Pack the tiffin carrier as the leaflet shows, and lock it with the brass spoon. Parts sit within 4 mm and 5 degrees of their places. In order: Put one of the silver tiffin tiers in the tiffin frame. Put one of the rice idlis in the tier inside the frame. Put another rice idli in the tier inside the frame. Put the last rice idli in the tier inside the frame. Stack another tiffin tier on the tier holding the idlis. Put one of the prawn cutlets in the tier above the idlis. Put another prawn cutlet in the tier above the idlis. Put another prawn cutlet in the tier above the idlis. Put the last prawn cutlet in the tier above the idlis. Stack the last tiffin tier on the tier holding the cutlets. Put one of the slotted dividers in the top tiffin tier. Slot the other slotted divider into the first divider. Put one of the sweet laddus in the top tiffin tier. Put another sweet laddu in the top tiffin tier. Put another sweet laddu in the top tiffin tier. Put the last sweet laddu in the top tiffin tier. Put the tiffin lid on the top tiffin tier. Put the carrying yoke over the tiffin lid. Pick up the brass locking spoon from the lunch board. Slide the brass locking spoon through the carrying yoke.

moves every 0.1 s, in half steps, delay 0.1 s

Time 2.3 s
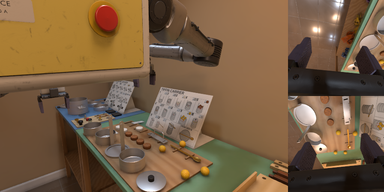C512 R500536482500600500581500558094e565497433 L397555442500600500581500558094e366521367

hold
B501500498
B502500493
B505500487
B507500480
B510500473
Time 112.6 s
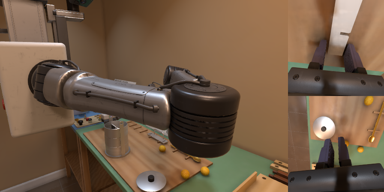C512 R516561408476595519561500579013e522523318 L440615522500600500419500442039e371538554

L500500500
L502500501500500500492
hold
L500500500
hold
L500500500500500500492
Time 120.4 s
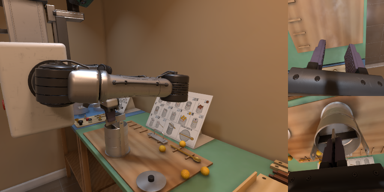C512 R459573448507600505443500582003e527527406 L441561516509595471404500471042e359516556

R498512499
R497510497
R495506496499500502500
R498506499499500504500
R500508500496500505500
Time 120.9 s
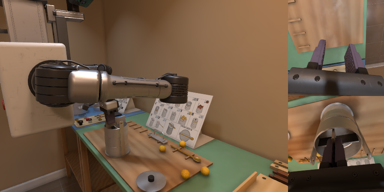C512 R458575448506600505442500582003e527529406 L441561516509595471404500471042e359516556

R502508501493500508500
R503508503493500508500
R501508503496500507500
R500508500
R501510498 L500500500499498502500
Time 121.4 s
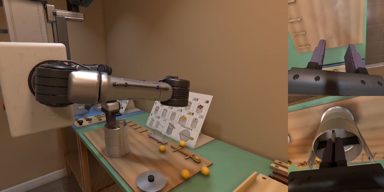C512 R458577448500600500443500582003e527532404 L441561516509595471404500471042e359516556

R500514500
R500516500 L500500500500500500500
R500518500
R500518500
R500518500
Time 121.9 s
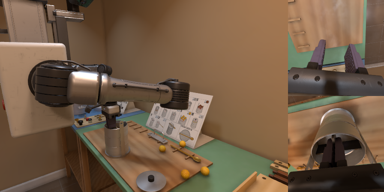C512 R458582448500600500442500582003e527534403 L441561516509595471404500470042e359516556

R499516502
R499514502
R500510500
hold
R500502500
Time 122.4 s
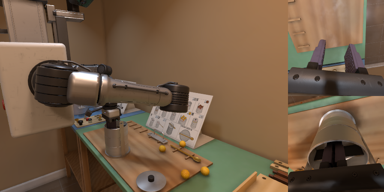C512 R458585448500600500442500582003e527536403 L441561516509595471404500470042e359516556

hold
hold
R500500500500502500510
hold
R500500500500500500500
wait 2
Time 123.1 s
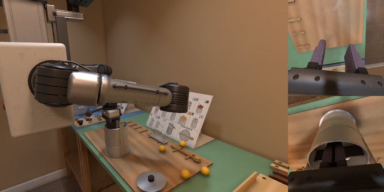C512 R458585448500600500443500582013e526536403 L441561516509595471404500470042e359516556

hold
hold
hold
R500470500
R502440501500500500529
R518428510
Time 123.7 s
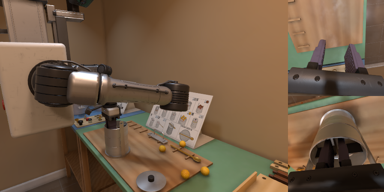C512 R459577449500600500443500582013e527532404 L441561516509595471404500470042e359516556

R540436521
R572470538
R599506551
R613526553500498500500
R618530544e513500460
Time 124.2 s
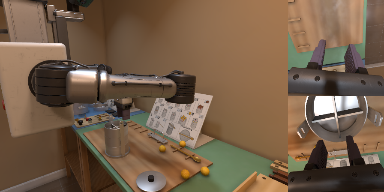C512 R482574460499600500442500582042e531526396 L441561516509595471404500470042e359516556

R622530520
R626528492
R624530468
R616534457 L500500500
R603548459500498500500
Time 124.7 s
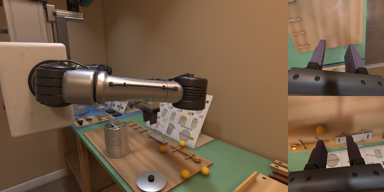C512 R515583455499600500442500582042e535528378 L441561516509595470404500470042e359516556

R582562467
R546568481
R514560494
R500536500
hold
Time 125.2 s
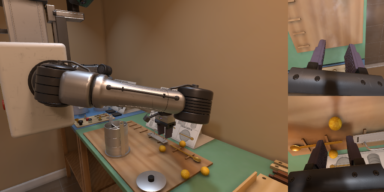C512 R523596451499600500441500581042e534535372 L441561517509595471404500470042e359516556

hold
hold
hold
R484520491
R472540483e497516489
R473552481e496520492
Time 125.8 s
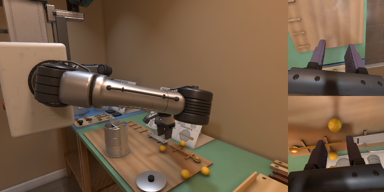C512 R521599450499600500441500581042e534536371 L441561517509595471404500470042e359516556

R483552488
R491546495
R497538497
R500522500
hold
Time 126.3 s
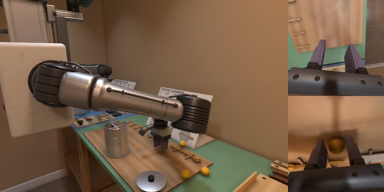C512 R518611448499600500442500581042e532542371 L441561517509595471404500470042e359517556

hold
R500500500500500500497
hold
hold
R500498500500500500496
hold
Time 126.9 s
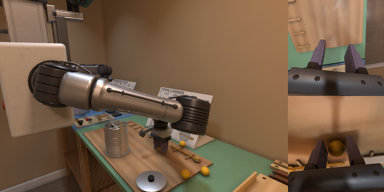C512 R518611448499600500441500581038e532542371 L441561517509595471404500470042e359517556

R501500498500500500497
hold
R500500500500500500497
hold
hold
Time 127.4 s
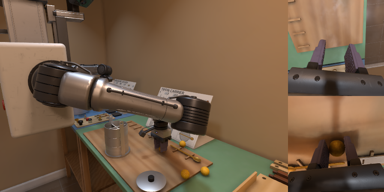C512 R518611448499600500441500581034e533542371 L441561517509595471404500470042e359517556

R500500500
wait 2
R498468499500502500500
R491434501500506500500
R467410504500518500500
R440404504500532500500
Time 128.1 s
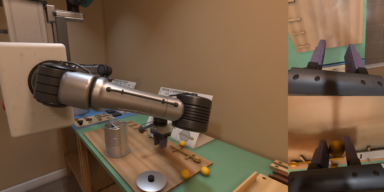C512 R515599448500600500447500585033e534537370 L441561516509595471404500470042e359517556

R417408505500544500500
R405416508500552500500e502472539
R401420508500554500500e501468551
R401420508499554502500e495472561
R400420506497554501500
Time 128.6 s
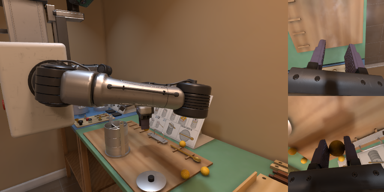C512 R493578449500600501485499599033e534529381 L441561517509595471404500470042e359516556

R401426506499554502500
R408450506499550502500
R420480506499542502500
R453518504500526500500
R483542501
